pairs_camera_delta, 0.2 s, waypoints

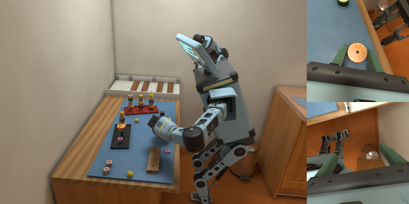R 347 -303 1895, -3 89 45, 9 -44 89, 110. L 86 198 1519, 37 37 85, 84 27 -48, 50. Base. Camera 1761, 2 -89 -45

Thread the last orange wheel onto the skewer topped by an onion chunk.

R: position x=+0 y=+0 z=+0 rotation rx=-0.1 ry=+0.5 rz=+0.2 | L: position x=-2 y=-12 z=-8 rotation rx=+0.1 ry=-0.1 rz=-0.1 grip=-3 | base forward=+0 left=+0 turn_left=+0.0
